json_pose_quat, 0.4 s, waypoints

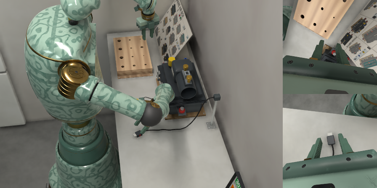R 307 -144 53, -57 -28 -77, -44 90 0, 46. L 384 336 222, 0 0 -100, 92 39 0, 34. Base. Camera 245 -1229 1397, 4 70 -72, 100 -7 -1
{"right": {"position": [0.307, -0.144, 0.053], "rotation": [0.331, 0.211, -0.917, 0.078], "gripper": 0.046}, "left": {"position": [0.384, 0.336, 0.222], "rotation": [0.000, -0.551, -0.834, -0.001], "gripper": 0.034}, "base": [0.000, 0.000, 0.000]}

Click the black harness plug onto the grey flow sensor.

{"right": {"position": [0.307, -0.145, 0.017], "rotation": [0.331, 0.207, -0.917, 0.076]}}
